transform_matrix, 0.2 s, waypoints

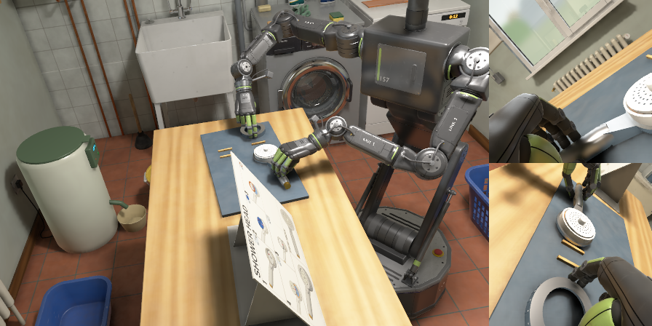R 362 -435 892, 0 2 -100, 69 72 1, 91, tips 15 -5 124, 24 100 125, 6 101 125, -10 41 66, -22 40 59. L 507 -171 897, 43 -24 -87, -76 42 -49, 19, tips 15 -29 124, 22 -62 126, 4 -63 125, -13 -61 122, -27 -58 110. Base. Camera 1352 601 1766, -54 -60 -58, -69 72 -10
right matrix: -0.723 0.690 0.002 0.362 0.690 0.723 0.018 -0.435 0.011 0.014 -1.000 0.892; gripper: 0.091; thumb: 0.015 -0.005 0.124; index: 0.024 0.100 0.125; middle: 0.006 0.101 0.125; ring: -0.010 0.041 0.066; little: -0.022 0.040 0.059
left matrix: -0.486 -0.762 0.428 0.507 -0.874 0.421 -0.244 -0.171 0.006 -0.492 -0.870 0.897; gripper: 0.019; thumb: 0.015 -0.029 0.124; index: 0.022 -0.062 0.126; middle: 0.004 -0.063 0.125; ring: -0.013 -0.061 0.122; little: -0.027 -0.058 0.110
base: 0.000 0.000 0.000

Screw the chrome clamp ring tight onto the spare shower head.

right matrix: -0.724 0.690 0.001 0.362 0.690 0.724 0.017 -0.435 0.011 0.013 -1.000 0.891; gripper: 0.088; thumb: 0.015 -0.003 0.124; index: 0.024 0.098 0.125; middle: 0.006 0.100 0.125
left matrix: -0.486 -0.765 0.423 0.507 -0.874 0.421 -0.243 -0.171 0.008 -0.488 -0.873 0.894; gripper: 0.004; thumb: 0.017 -0.054 0.115; index: 0.020 -0.045 0.119; middle: 0.004 -0.052 0.120; ring: -0.012 -0.059 0.121
